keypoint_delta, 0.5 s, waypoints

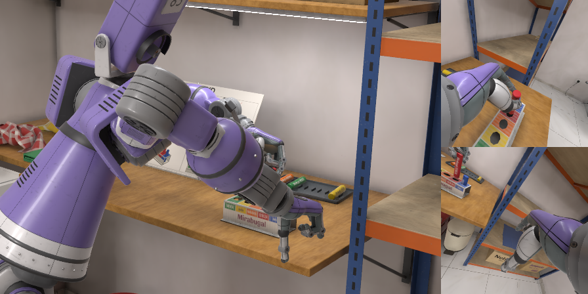R 181 583 1378, 19 97 16, 75 -25 62, 61, tips 15 -5 125, 15 98 125, 6 44 74, -10 40 66. L 145 559 1774, 9 71 -70, -99 0 -12, 8, tips 15 -30 124, 16 -61 125, 7 -45 64, -10 -43 57. Base. Camera 1561, 1 27 96, 100 -2 0

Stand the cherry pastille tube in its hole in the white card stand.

R500500500496501497503499503t500500500i500500500m500500499r500500500 L503515495505507509489508507t500493498i501506498m500500499r500500499 B500500500
